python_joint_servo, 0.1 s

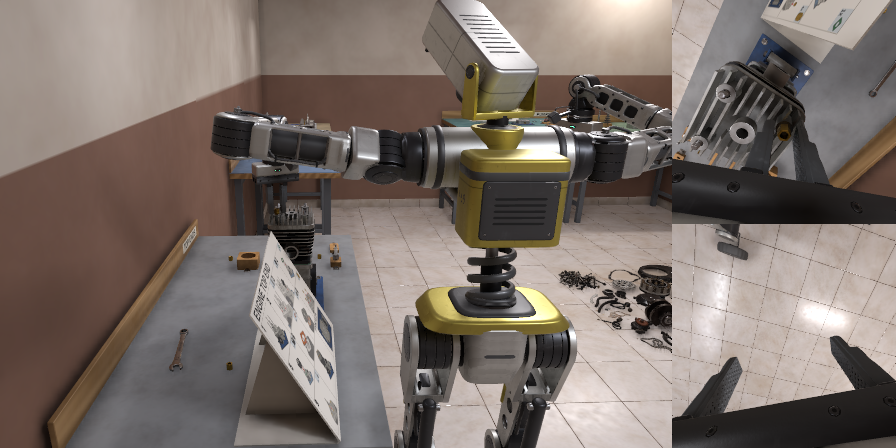R joints 93 68 -70 105 -83 111 -82, 400 -339 1142, 1 0 -100, 87 50 1, 100. L joints 48 105 -51 115 -82 85 -145, 298 468 1050, 0 0 -100, -38 93 0, 22. Torso joints 478. Base. Camera -977 339 1431, 95 -2 -32, -2 -100 0
right.servo_j([1.619, 1.191, -1.230, 1.839, -1.447, 1.931, -1.423])
right.gripper.move(0.100)
left.servo_j([0.844, 1.827, -0.882, 2.002, -1.424, 1.479, -2.523])
left.gripper.move(0.022)
torso.move(0.478)
base.move(0.000, 0.000, 0.000)

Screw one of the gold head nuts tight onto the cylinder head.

left.servo_j([0.814, 1.834, -0.864, 2.003, -1.419, 1.465, -2.010])
